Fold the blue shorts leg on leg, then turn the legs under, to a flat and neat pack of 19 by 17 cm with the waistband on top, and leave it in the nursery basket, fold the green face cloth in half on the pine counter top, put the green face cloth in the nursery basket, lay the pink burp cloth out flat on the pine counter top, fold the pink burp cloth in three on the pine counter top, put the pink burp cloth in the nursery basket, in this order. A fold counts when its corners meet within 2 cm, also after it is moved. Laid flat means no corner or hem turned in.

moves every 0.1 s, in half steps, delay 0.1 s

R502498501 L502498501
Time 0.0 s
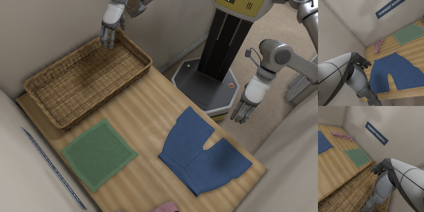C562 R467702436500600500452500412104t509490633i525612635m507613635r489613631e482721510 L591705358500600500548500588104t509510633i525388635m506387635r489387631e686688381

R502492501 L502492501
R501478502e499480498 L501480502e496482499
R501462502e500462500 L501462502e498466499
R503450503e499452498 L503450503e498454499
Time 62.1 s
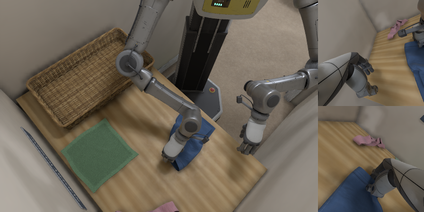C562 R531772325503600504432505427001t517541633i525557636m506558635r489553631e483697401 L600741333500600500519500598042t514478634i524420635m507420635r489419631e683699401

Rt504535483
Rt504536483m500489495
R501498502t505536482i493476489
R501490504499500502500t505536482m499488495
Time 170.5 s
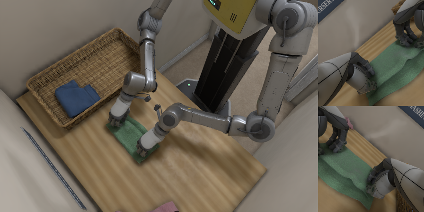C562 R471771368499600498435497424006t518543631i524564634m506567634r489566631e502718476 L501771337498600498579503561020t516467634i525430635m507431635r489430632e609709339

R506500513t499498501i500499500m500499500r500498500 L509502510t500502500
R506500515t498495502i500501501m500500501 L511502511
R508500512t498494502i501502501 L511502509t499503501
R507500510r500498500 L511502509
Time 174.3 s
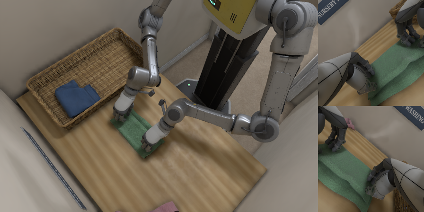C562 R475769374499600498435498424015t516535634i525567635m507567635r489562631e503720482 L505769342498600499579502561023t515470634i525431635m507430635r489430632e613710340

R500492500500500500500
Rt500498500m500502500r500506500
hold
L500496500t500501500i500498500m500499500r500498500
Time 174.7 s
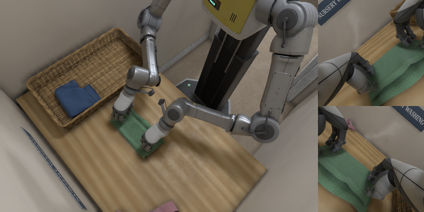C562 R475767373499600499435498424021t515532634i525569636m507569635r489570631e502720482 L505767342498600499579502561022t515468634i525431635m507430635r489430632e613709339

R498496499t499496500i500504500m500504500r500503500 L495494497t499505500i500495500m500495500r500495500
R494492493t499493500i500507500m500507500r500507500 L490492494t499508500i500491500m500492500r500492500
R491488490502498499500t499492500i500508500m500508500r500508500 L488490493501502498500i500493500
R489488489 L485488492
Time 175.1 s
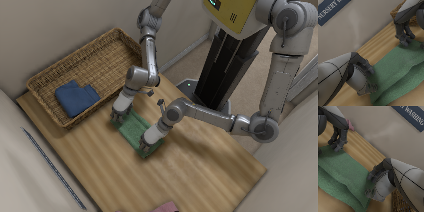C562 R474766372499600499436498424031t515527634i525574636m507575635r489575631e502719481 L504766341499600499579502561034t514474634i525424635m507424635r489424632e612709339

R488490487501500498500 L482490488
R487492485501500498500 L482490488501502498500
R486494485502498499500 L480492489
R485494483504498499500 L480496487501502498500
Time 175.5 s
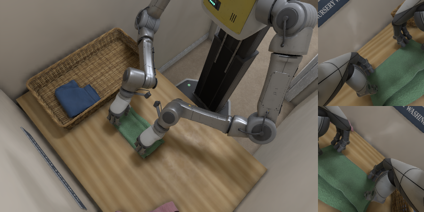C562 R471765369501600500436501423038t514524634i525578636m507578635r488579631e499717477 L500765338501600501580499560038t514476634i525422635m507422635r489422632e608707337

R483500482503498497500 L475500486503502497500
R481504478503498497500 L473504485503502495500
R484508481503498497500 L473506487503502495500
R487508485503498497500 L480508489
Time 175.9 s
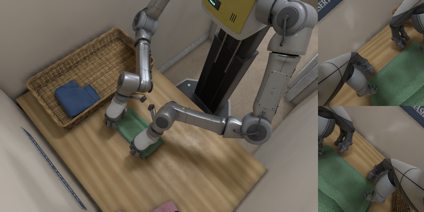C562 R468766364503600504438504422038t514523634i525578636m507578635r488579631e497714471 L494765335504600502581496559038t514476634i525422635m507422635r489422632e602705336

R492510494 L490508494
R498512499 L498512501500500500500e489496499
R502516501 L501516504e492498500
R501518504 L501518502e493504506
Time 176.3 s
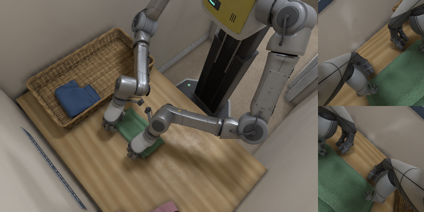C562 R466768363504600505438506422038t514523634i525578636m507578635r488579631e497713467 L492768333505600503581494559038t514476634i525422635m507422635r489422632e599704336

R501518502 L501520502
R501514502 L501516502
R501508502 L502508501
hold
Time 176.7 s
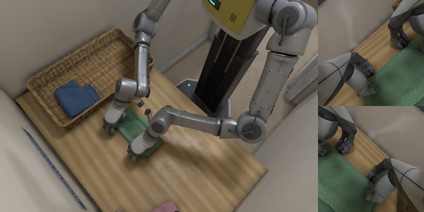C562 R466772363504600505438506422039t514523634i525578636m507578635r488579631e498713467 L492772333505600503581494559038t514477634i525422635m507422635r489422632e598705337

hold
L501502502
R501502504t500502500i500497499m500498500r500498500 Lt500497500i500502500m500502500r500502500
R504502505t501505500i500494500m500495500r500495500 L503502503t501494500i500505500m500505500r500506500
R504502507r500495500 L505500505i500505500m500505500
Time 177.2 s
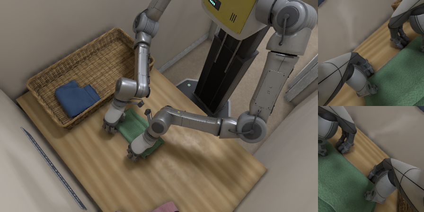C562 R466772363504600505438506422037t514524634i525576635m507577635r489578631e498713467 L492772333505600503581494559036t514476634i525423635m507423635r489423632e598706337

R504500507i500496500m500495500r500495500 L508500506500500500500t501494500i500505500m500506500r500506500
R506502507t501504500i500494500m500495500r500495500 L507502504t501495500i500505500m500506500r500506500
R506502507i500494500m500495500r500495500 L505502505t501495500i500505500m500506500r500506500
R507502509t501503500i500495500m500495500r500495500 L506502507t501495500i500505500m500506500r500506500
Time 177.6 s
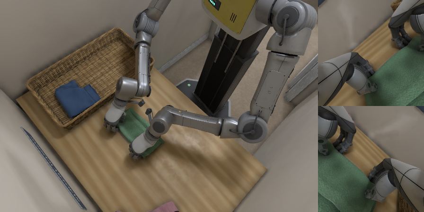C562 R467772364503600505438506422025t515528634i525569636m507570635r489571631e498714468 L493772334505600504581494558024t515470635i525430636m507431636r489431632e599706337

R505502509t500503501i500494500m500495500r500495500 L508502506t501495500i500505500m500506500r500506500
R507502509t500503501i500494500m500495500r500495500e495498505 L508502506t501495500i500506500m500506500r500506500
R507502509t500503501i500494500m500495500r500495500 L508502506t501495500i500506500m500506500r500506500
R507502509t501504500i500493499m500495500r500495500 L506502507t501495500i500506500m500506500r500506499
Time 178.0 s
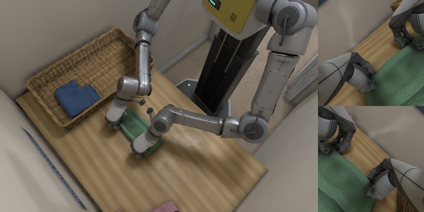C562 R468772365503600505438506422013t516534634i525562636m507564635r489564631e498714469 L495772335505600504581494558012t516465635i525436636m507438636r489439632e600706337

R505502509t501505500i500493499m500495500r500495500 L506502507t501495500i500507499m500507499r500506499
R505502509t501505500i499493500m500494500r500495500 L508502506t501494500i500508499m499507499r500506500
Rt501505500i499493499m500494499r500494500 Lt501493500i499508499m499507499
Rt501506500m500493499r500494500 Lt500498499i499508499r500504500
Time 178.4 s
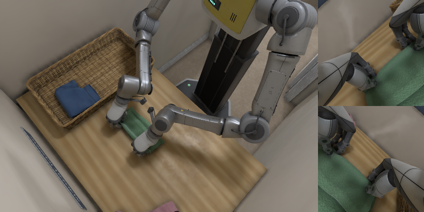C562 R469771366503600505438506422006t516537635i526558637m507560637r489558632e498714471 L496771336505600503581494558004t516462635i526440637m507443637r489446632e601706337

R501504504t500502500i499497499m500492499r500494500 Lt501489497i498508497m500506497
Rt501505499i499496499m499496498 Lt502481494i497511496m500508496
Rt502512497i498491497m499494497 Lt503475492i497513495m499509495
Rt502519494i497487496m499493496 Lt503476492i497513495
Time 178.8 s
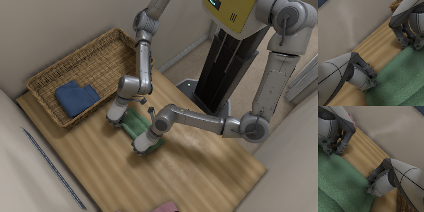C562 R469771366503600505438506422005t516537636i526558637m507558637r489552632e498714471 L496771336505600503581494558003t516462636i526442636m507444637r489449631e601706337

Rt503523492i496485494m499491495 Lt503476492
Rt503523492 Lt503477492
Rt503523492 Lt503477492
Rt503523492 Lt503477492
R502498506t503523492 L502498501t503477492
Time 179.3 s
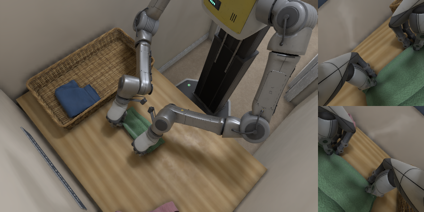C562 R469771366504600505438506422003t516537636i525555636m506558637r489552632e498714471 L496771336505600504581494559002t516462636i526443636m506444637r489449631e601706337

R504492505t503523492 L503490503t503477492
R505484503t503523492 L505484505t503477492
R505478503t503523492 L505478505t503477492
R507474504498500501500t503523492 L508474506t503477492
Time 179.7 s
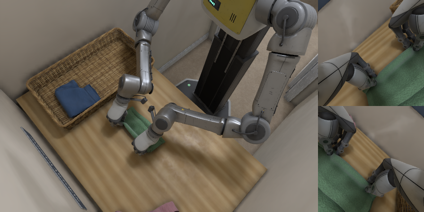C562 R470769366504600505438506422003t516537636i525554636m506557637r489551632e498715471 L496769336505600504581494559002t516462636i526443636m506444637r489449631e602706337

R508476508t503523492 L507474509499500502500t503477492
R510476507t503523492 L508476508t503477492
R511476509t503523492 L509474510t503477492
R514474513499500502500t503523492 L512474513t503477492
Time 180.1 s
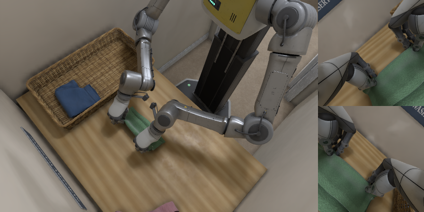C562 R471764367503600504438505422002t516537636i525554636m506557637r489551632e497715473 L498764338504600503581495559002t516462636i526443636m506444637r489449631e604706336

R515474517t503523492 L515476517498500501500t503477492
R517476518498500501500t503523492 L517476518t503477492
R517476518t503523492 L519476517t503477492
R517480518t503523492 L519478517t503477492e510494493
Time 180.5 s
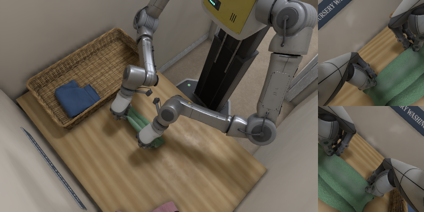C562 R474759370502600503438504422002t516537636i525554636m506557637r489551632e498716476 L501759341503600502581496559002t516462636i526443636m506444637r489449631e606705335

R518482520t503523492 L517482518t503477492e509496493
R519484517t503523492 L517484518500500500500t503477492e509498495
R519484517t503523492 L518484520t503477492
R517484518t503523492 L517484518t503477492
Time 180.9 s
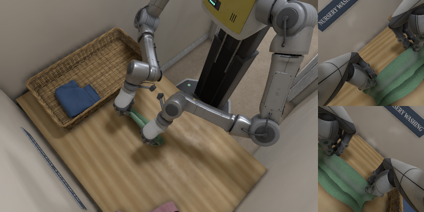C562 R478756373502600503438503422002t516537636i525554636m506557637r489551632e499717479 L504756344503600502581496559002t516462636i526443636m506444637r489449631e609705334

R517486518t503523492 L517486518t503477492
R517490518t503523492 L517488516t503477492
R515490517t503523492 L514490515t503477492
R513492515t503523492 L513492515t503477492
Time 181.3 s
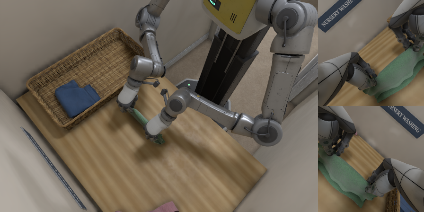C562 R482753377502600503438504422002t516537636i525554636m506557637r489551632e500718482 L508753347503600502581496559002t516462636i526443636m506444637r489449631e612705334

R511494511t503523492 L512494513t503477492
R508496508t503523492 L508496508t503477492
Rt503523492 Lt503477492
Rt503523492 L501498502t503477492
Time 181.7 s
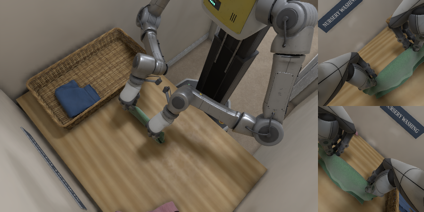C562 R484752378502600503438504422002t516537636i525554636m506557637r489551632e501719484 L510752349503600502581496559002t516462636i526443636m506444637r489449631e613706335

Rt503523492 Lt503477492
Rt503523492 Lt503477492
Rt503523492 Lt503477492
Rt503523492 Lt503477492
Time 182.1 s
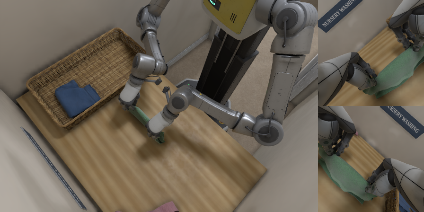C562 R483752378502600503438504422002t516537636i525554636m506557637r489551632e501719484 L510752349503600502581496559002t516462636i526443636m506444637r489449631e613706335

Rt503523492 Lt503477492
Rt503523492 Lt503477492
Rt503523492 Lt503477492
R501498504t503523492 L503498503t503477492
R504498507t503523492 L504498505t503477492
R507496510t503523492e496498507 L506496507t503477492
R510496512t503523492e496498509 L508496508t503477492
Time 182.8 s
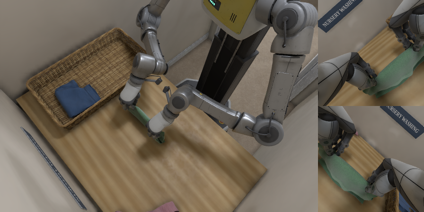C562 R484752379502600503438504422002t516537636i525554636m506557637r489551632e501719484 L510752350503600502581496559002t516462636i526443636m506444637r489449631e613706335

R510496514t503523492 L509496510t503477492
R512496513t503523492 L509496510t503477492
R510496512t503523492 L508496508t503477492
R507496510t503523492 L508498506t503477492
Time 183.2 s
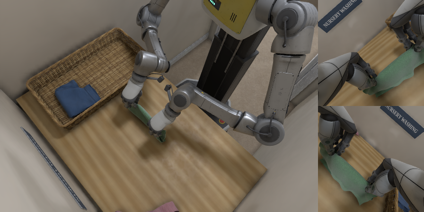C562 R486752381502600503438504422002t516537636i525554636m506557637r489551632e501720486 L512752351503600502581496559002t516462636i526443636m506444637r489449631e614706335

R507496509t503523492 L505498505t503477492
Rt503523492 Lt503477492
Rt503523492 Lt503477492
Rt503523492 L501498502t503477492
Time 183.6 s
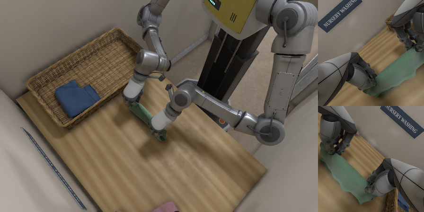C562 R487751382502600503438504422002t516537636i525554636m506557637r489551632e502720487 L512752352503600502581496559002t516462636i526443636m506444637r489449631e615706335

Rt503523492 Lt503477492
Rt503523492 Lt503477492
Rt503523492 Lt503477492
Rt503523492 Lt503477492
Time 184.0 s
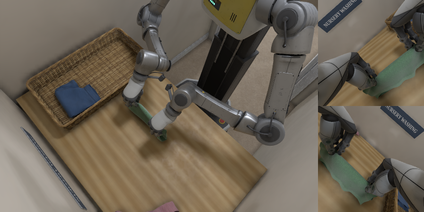C562 R487751382502600503438504422002t516537636i525554636m506557637r489551632e502720487 L512752352503600502581496559002t516462636i526443636m506444637r489449631e615706335

Rt503523492 Lt503477492
Rt503523492 Lt503477492
Rt503523492 Lt503477492
Rt503523492 Lt503477492
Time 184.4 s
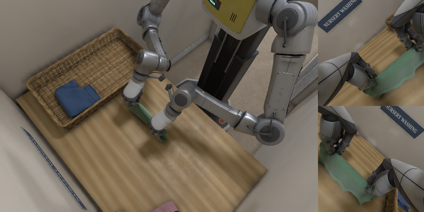C562 R487751382502600503438504422002t516537636i525554636m506557637r489551632e501720487 L512752352503600502581496559002t516462636i526443636m506444637r489449631e615706335

R499500502t503523492 L501500502t503477492
R498504499t503523492 L498502499t503477492
R495506497502498499500t503523492 L495504495501500498500t503477492
R495506495503498497500t503523492 L494506493t503477492
R493508496503500497500t503523492 L492506494503500497500t503477492
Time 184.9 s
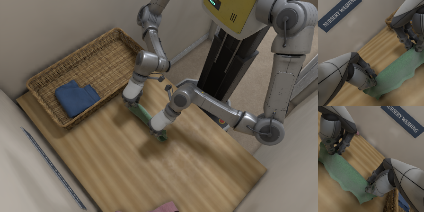C562 R486752382503600504438504421002t516537636i525554636m506557637r489551632e501720487 L512752351504600503581495559002t516462636i526443636m506444637r489449631e614706335

R493508496503502497500t503523492 L492508494503500495500t503477492
R492508494503500497500t503523492 L492508492503500495500t503477492
R492508492505500496500t503523492 L492508492503500495500t503477492
R490510493505500496500t503523492 L489508491503502495500t503477492
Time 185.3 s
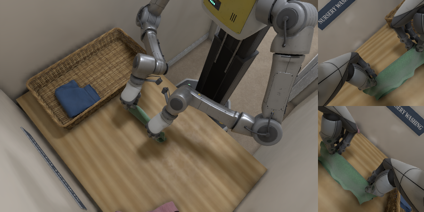C562 R485754380505600507438508422002t516537636i525554636m506557636r489551632e500719484 L510755349507600505581492559002t516462636i526443636m506444637r489449631e612706335

R490510493503500497500t503523492 L489510491503500495500t503477492
R490512493503500497500t503523492 L490510493503500497500t503477492
R490512493503500497500t503523492 L492512492503500497500t503477492
R492512494503500497500t503523492 L492512492503500495500t503477492e484492494
